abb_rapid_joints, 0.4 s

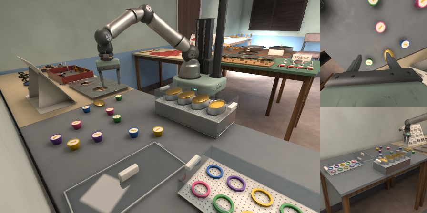R joints 41 46 52 84 -37 68 -49, 613 -93 142, 0 0 -100, 91 -41 0, 71. Torso joints 471. Base. Camera 1038 700 405, -63 -64 -43, -70 71 -4
MoveAbsJ [41.5,45.8,52.3,84.5,-37.4,68.4,-49.3], vmax, fine, tool0;
g_MoveTo 71.2;
Set_torso [471.1];
Set_base [0.0,0.0,0.0];

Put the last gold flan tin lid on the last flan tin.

MoveAbsJ [43.7,57.2,51.7,71.8,-44.4,71.1,-71.4], vmax, fine, tool0;
Set_torso [472.0];
